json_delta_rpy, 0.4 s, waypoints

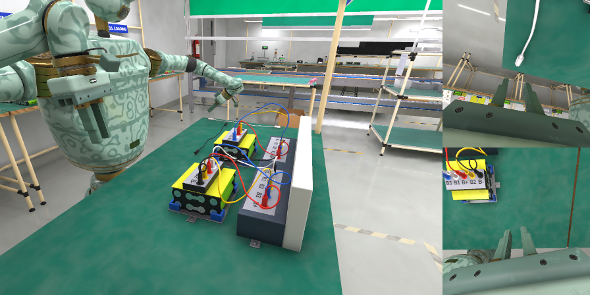R 371 -348 253, 15 2 -99, 19 -98 1, 20. L 255 577 69, -71 -4 -70, 5 -100 0, 32. Base. Camera 752 -695 431, -29 86 -41, 95 32 1

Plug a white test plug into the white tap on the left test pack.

{"right": {"position": {"x": -1.0, "y": 0.6, "z": -0.6}, "rotation": {"roll": 0.2, "pitch": 0.2, "yaw": 0.2}}, "left": {"position": {"x": 0.6, "y": 0.1, "z": -1.4}, "grip": 0.21}}
